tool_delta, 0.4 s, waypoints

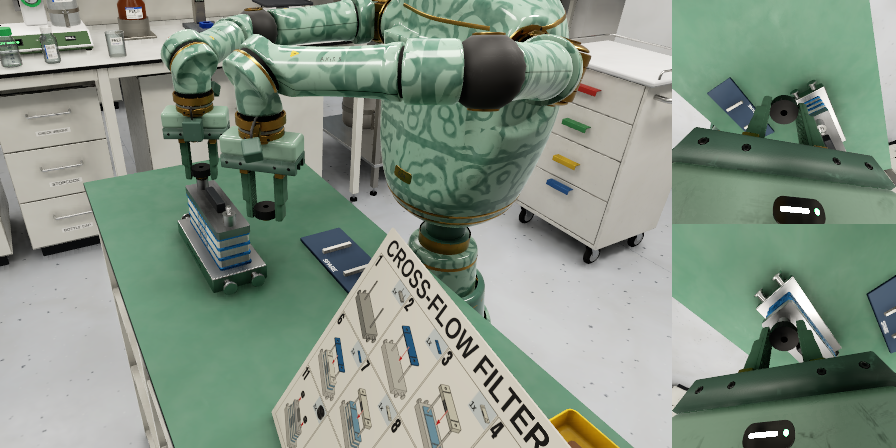R -238 451 921, 0 100 -1, 100 0 5, 34. L -93 410 714, 2 100 -1, -97 2 25, 34. Base. Camera 591, 2 52 86, 100 -3 0

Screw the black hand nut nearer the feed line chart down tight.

R500500500499500569515 L500500500500500500489 B500500500
